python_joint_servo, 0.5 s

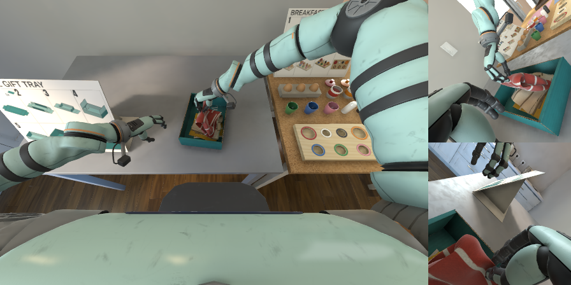R joints 106 26 -126 84 16 19 75, 475 49 923, 0 12 -99, 10 99 12, 0, tips 13 33 104, 17 46 106, 2 45 105. L joints 8 76 -26 144 51 -50 47, 343 200 963, 19 -15 -97, -76 60 -24, 47, tips 13 -9 104, 18 -69 105, 3 -69 105. Torso joints 296. Base. Head 0 60. Camera 96 2 1403, 43 0 -90, 0 -100 0
right.servo_j([1.852, 0.460, -2.196, 1.461, 0.287, 0.333, 1.307])
right.gripper.move(0.000)
right.move_thumb(0.013, 0.033, 0.104)
right.move_index(0.017, 0.046, 0.106)
right.move_middle(0.002, 0.045, 0.105)
left.servo_j([0.143, 1.335, -0.458, 2.516, 0.888, -0.866, 0.823])
left.gripper.move(0.047)
left.move_thumb(0.013, -0.009, 0.104)
left.move_index(0.018, -0.069, 0.105)
left.move_middle(0.003, -0.069, 0.105)
torso.move(0.296)
base.move(0.000, 0.000, 0.000)
head.move(0.000, 1.052)

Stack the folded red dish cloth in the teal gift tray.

right.servo_j([1.872, 0.349, -2.250, 1.410, 0.364, 0.233, 1.423])
right.move_thumb(0.017, 0.063, 0.087)
right.move_index(0.016, 0.024, 0.094)
right.move_middle(0.004, 0.035, 0.100)
left.servo_j([0.144, 1.334, -0.458, 2.517, 0.888, -0.867, 0.823])
